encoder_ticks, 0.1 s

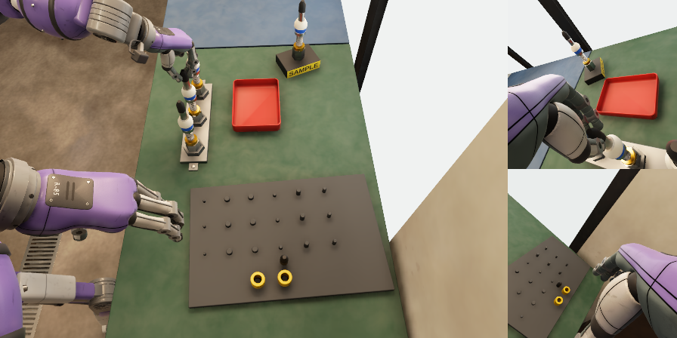R joints 135 31 -66 118 -96 110 -96, 417 -46 381, 0 0 -100, 100 0 0, 96, tips 15 -12 123, 21 106 124, 4 106 125, -13 107 122. L joints 147 81 -121 115 61 -73 67, 488 403 188, -1 1 -100, -87 -49 0, 10, tips 16 -33 124, 24 -58 125, 6 -58 125, -10 -42 56. Torso joints 442. Base. Camera 558 -250 806, 6 51 -86, 98 -18 -4
3579,2395,1299,3394,951,3300,950,96,15,-12,123,21,106,124,4,106,125,-13,107,122,3723,2965,675,3357,2746,1213,2813,10,16,-33,124,24,-58,125,6,-58,125,-10,-42,56,442,0,0,2048

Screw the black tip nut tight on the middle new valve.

3579,2395,1299,3394,950,3300,950,96,15,-12,123,21,106,124,4,106,125,-13,107,122,3712,3030,705,3309,2888,1361,2430,0,15,-42,121,23,-53,124,6,-52,122,-10,-42,56,442,0,0,2048
